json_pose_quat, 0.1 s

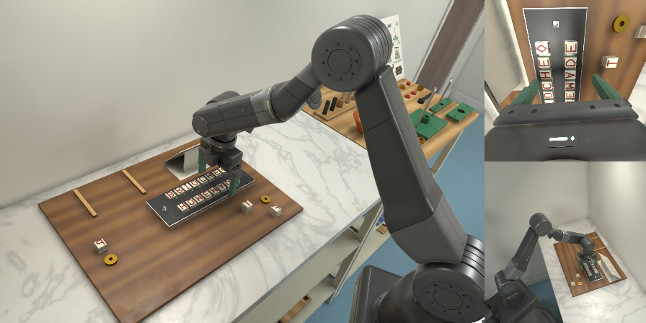R 591 -206 885, 0 0 -100, -92 38 0, 106. Base. Camera 353 530 1588, 18 -76 -63, -93 -34 14
{"arm": {"position": [0.591, -0.206, 0.885], "rotation": [0.001, -0.556, 0.831, 0.000], "gripper": 0.106}, "base": [0.000, 0.000, 0.000]}

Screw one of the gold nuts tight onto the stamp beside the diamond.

{"arm": {"position": [0.546, -0.220, 0.896], "rotation": [0.000, -0.630, 0.777, 0.001], "gripper": 0.066}}
